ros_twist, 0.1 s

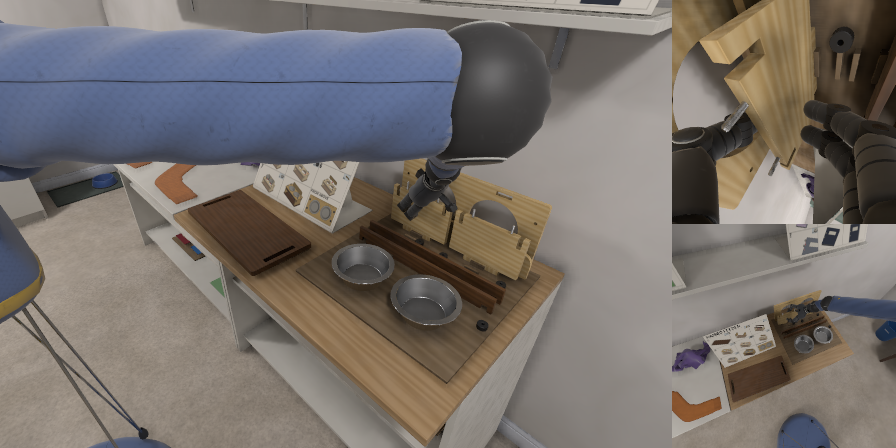R 966 -448 124, 56 37 -74, -81 41 -41, 40, tips 0 -32 177, 15 30 178, -15 30 178. Base. Camera 56 -794 685, 68 48 -56, 58 -82 0

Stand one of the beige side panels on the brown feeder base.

twist: {linear: {x: 0.000, y: 0.000, z: 0.000}, angular: {x: 0.00, y: 0.00, z: 0.00}}
gripper: {position: 0.039}
thumb: {thumb_x: 0.000, thumb_y: 0.025, thumb_z: -0.002}
index: {index_x: 0.000, index_y: -0.022, index_z: 0.000}
middle: {middle_x: 0.000, middle_y: -0.022, middle_z: 0.000}
cmd_vel: {linear: {x: 0.000, y: 0.000}, angular: {z: 0.00}}
